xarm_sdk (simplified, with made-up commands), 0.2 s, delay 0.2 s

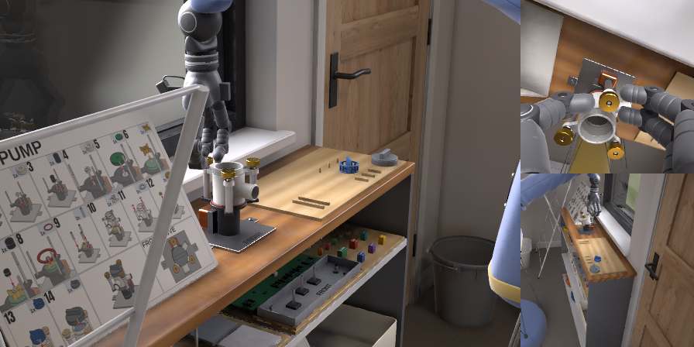R 688 211 993, -2 -1 -100, 34 -94 0, 29, tips 0 -26 158, 15 24 160, -15 25 161. Camera -175 1274 1427, 54 -78 -32, -82 -57 0
arm.set_servo_cartesian([688.2, 211.3, 992.7, -180.0, 1.2, 20.0])
arm.set_gripper_position(159)
arm.move_thumb(0.0, -26.4, 158.2)
arm.move_index(15.2, 24.3, 159.9)
arm.move_middle(-15.2, 25.1, 160.5)

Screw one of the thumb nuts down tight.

arm.set_servo_cartesian([687.8, 211.5, 1009.5, -179.9, 1.2, 20.0])
arm.move_thumb(0.0, -25.5, 158.3)
arm.move_index(15.2, 24.7, 159.8)
arm.move_middle(-15.2, 24.1, 159.5)
